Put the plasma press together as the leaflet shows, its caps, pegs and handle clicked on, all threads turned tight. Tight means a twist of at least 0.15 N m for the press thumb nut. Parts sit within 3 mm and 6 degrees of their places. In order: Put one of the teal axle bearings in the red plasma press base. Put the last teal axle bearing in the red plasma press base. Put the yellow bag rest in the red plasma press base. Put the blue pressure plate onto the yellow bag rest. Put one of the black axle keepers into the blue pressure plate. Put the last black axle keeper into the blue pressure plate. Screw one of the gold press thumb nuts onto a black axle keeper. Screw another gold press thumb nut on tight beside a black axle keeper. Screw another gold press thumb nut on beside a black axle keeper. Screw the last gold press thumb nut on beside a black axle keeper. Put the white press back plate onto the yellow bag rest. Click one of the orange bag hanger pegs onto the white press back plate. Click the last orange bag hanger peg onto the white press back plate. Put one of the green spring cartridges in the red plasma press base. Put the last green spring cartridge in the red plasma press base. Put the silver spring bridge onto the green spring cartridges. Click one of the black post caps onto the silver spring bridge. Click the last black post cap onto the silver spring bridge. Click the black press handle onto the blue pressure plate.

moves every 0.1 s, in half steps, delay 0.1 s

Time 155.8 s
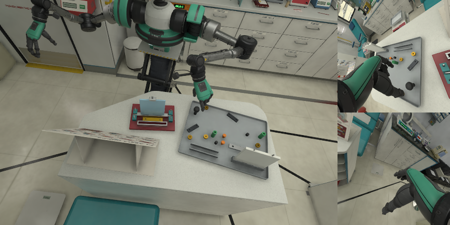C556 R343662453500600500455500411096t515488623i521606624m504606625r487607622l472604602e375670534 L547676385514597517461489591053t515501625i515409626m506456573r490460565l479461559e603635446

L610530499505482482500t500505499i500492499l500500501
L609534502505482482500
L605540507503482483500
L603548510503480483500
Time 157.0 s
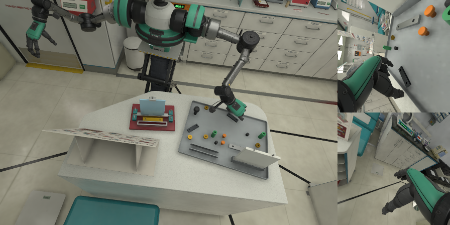C556 R343662453500600500455500411096t515488623i521606624m504606625r487607622l472604602e375670534 L608707391535586536429500570056t515502624i515405625m506456574r490460566l478461559e613639463

L499514498
hold
L498500501
hold
hold
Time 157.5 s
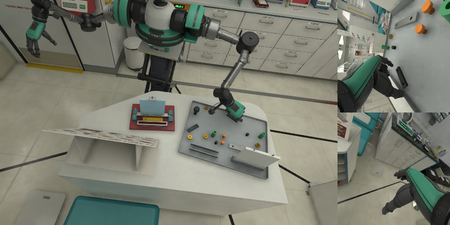C556 R343662453500600500455500411096t515488623i521606624m504606625r487607622l472604602e375670534 L608710391535587536429500570056t515502624i515405625m506456574r490460566l478461559e613640462

hold
L500508500
L502514499
L502520499
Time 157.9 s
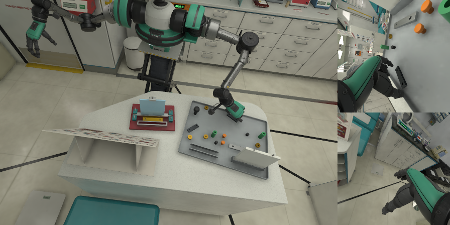C556 R343662453500600500455500411096t515488623i521606624m504606625r487607622l472604602e375670534 L608711391535587536428500570056t515502624i515405625m506456574r490460566l478461559e613640462

L501520502t500497500i500504500
L501516502t500495500i500506500
L500508500t500495500i500506500
Lt500495500i500506500
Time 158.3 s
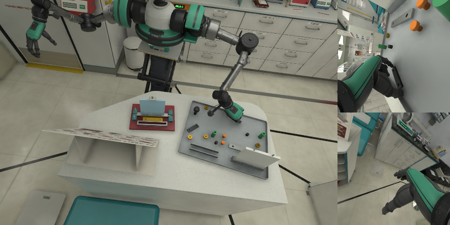C556 R343662453500600500455500411096t515488623i521606624m504606625r487607622l472604602e375670534 L608714391535587535429501570052t514499624i515408625m506456574r490460566l478461559e612641461

L500504500t501495500i500507500
Lt501495500i500507500
Lt502499500i501502500
Lt502495501i501506501m500500499r500500499
Lm500500497r500500497l501500498
Lt502494501
L501502502t502494500m500500497r500500497l500500497
